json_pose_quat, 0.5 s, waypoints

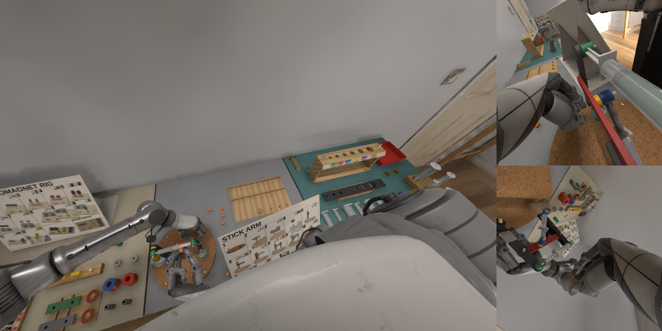R 297 118 276, 99 -4 13, 7 97 -22, 6, tips 17 38 134, 26 60 135, 6 61 135, -11 46 60. L 388 103 92, -31 5 -95, 16 99 0, 11, tips 16 -37 134, 25 -64 135, 7 -64 135, -11 -65 131. Base. Head -24 52. Camera 123 -29 856, 56 -25 -79, -41 -91 0
{"right": {"position": [0.297, 0.118, 0.276], "rotation": [0.746, -0.058, 0.656, -0.099], "gripper": 0.006, "thumb": [0.017, 0.038, 0.134], "index": [0.026, 0.060, 0.135], "middle": [0.006, 0.061, 0.135], "ring": [-0.011, 0.046, 0.060]}, "left": {"position": [0.388, 0.103, 0.092], "rotation": [0.157, -0.079, -0.984, -0.013], "gripper": 0.011, "thumb": [0.016, -0.037, 0.134], "index": [0.025, -0.064, 0.135], "middle": [0.007, -0.064, 0.135], "ring": [-0.011, -0.065, 0.131]}, "base": [0.000, 0.000, 0.000], "head": [-0.420, 0.908]}

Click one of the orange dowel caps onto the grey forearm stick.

{"right": {"position": [0.274, 0.114, 0.126], "rotation": [0.644, -0.182, 0.680, -0.301], "gripper": 0.000, "thumb": [0.014, 0.046, 0.132], "index": [0.025, 0.056, 0.134], "middle": [0.007, 0.058, 0.134], "ring": [-0.011, 0.046, 0.061]}, "left": {"position": [0.387, 0.103, 0.092], "thumb": [0.017, -0.037, 0.134]}}
